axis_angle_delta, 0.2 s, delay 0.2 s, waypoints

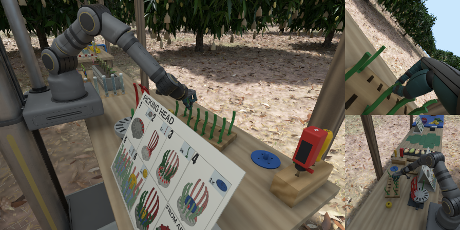R 519 -277 129, 31 10 -94, 90 27 33, 0, tips 13 28 105, 15 43 106, 6 36 60. Base. Camera 72 -899 479, 44 77 -46, 87 -49 0

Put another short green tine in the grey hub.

position: -0.6 -0.5 6.3; thumb: 0.1 0.9 -0.3; index: 0.0 -0.5 -0.2; middle: 0.0 0.0 -0.3
base: -0.1 0.1 0.0
